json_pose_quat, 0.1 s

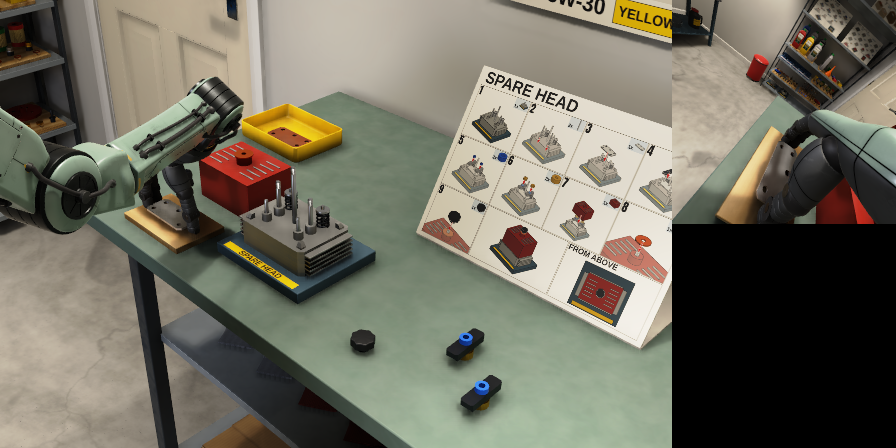R 673 218 30, 0 1 -100, 17 99 1, 103, tips 19 -5 149, 31 115 150, 8 120 149, -14 49 80. Base. Camera -168 -759 785, 68 51 -53, 59 -80 0
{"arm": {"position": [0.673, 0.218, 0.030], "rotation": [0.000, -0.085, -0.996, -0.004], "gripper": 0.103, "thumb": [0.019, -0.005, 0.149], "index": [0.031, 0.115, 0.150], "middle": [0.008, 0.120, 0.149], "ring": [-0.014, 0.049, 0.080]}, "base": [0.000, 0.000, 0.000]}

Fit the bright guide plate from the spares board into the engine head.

{"arm": {"position": [0.673, 0.217, 0.029], "rotation": [0.002, -0.086, -0.996, -0.002], "gripper": 0.099, "thumb": [0.020, -0.003, 0.149], "index": [0.031, 0.112, 0.150], "middle": [0.008, 0.114, 0.150], "ring": [-0.014, 0.049, 0.079]}, "base": [0.000, 0.000, -0.001]}
